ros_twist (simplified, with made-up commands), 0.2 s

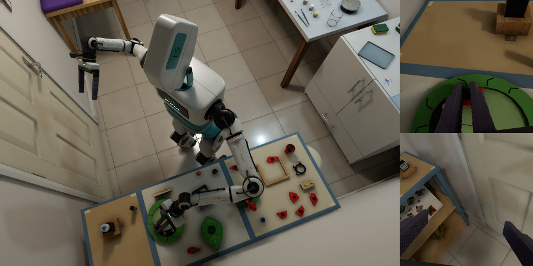R 368 -429 233, 68 34 -65, 12 -93 -36, 128. L 601 292 41, 69 -15 -71, -20 -98 1, 13. Base. Camera 458 495 1339, -26 -28 -92, -67 74 -3

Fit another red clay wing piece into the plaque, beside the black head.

right_twist: {linear: {x: 0.000, y: 0.000, z: 0.000}, angular: {x: 0.00, y: 0.00, z: 0.00}}
right_gripper: {position: 0.128}
left_twist: {linear: {x: 0.011, y: -0.001, z: -0.008}, angular: {x: 0.00, y: 0.00, z: 0.00}}
left_gripper: {position: 0.000}
cmd_vel: {linear: {x: 0.000, y: 0.000}, angular: {z: 0.00}}
